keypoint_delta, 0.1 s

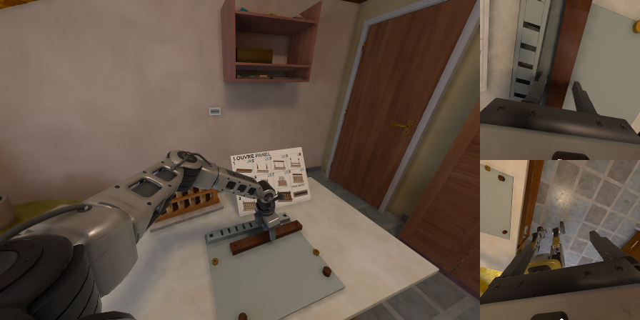R 347 173 -13, 0 100 0, 78 0 -63, 110. L 117 537 468, 16 98 7, 37 0 -93, 51. Base. Head 39 25. Camera 584, 0 42 91, 100 0 0

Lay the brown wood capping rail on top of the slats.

L500514500500500500500500500 B500500500
